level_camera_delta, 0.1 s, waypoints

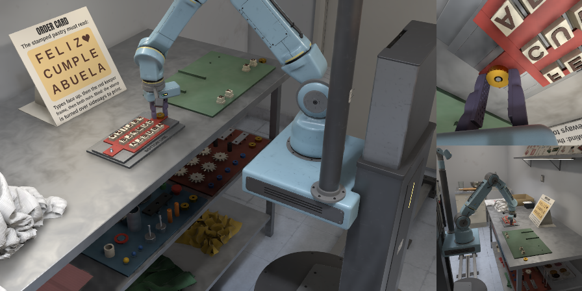R -200 852 1490, 0 100 -1, -89 -1 -46, 25. Base. Camera 1739, -1 55 84, 100 1 0

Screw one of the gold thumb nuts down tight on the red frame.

R502500499499505499491 B500500500
